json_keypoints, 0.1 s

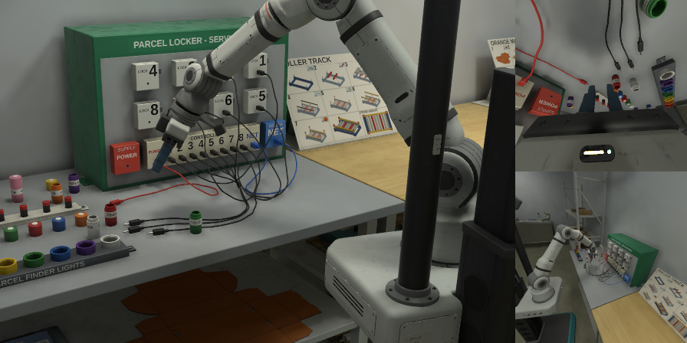R 511 476 129, 12 45 -88, -96 26 0, 21. Base. Camera -940 721 618, 90 -30 -33, -31 -95 2
{"arm": {"points": [496.2, 421.3, 234.7, 530.9, 470.4, 128.8, 491.5, 481.1, 128.8]}, "base": [0.0, 0.0, 0.000]}

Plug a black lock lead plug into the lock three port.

{"arm": {"points": [488.4, 451.4, 206.4, 511.7, 506.7, 100.5, 470.9, 508.8, 100.5]}}
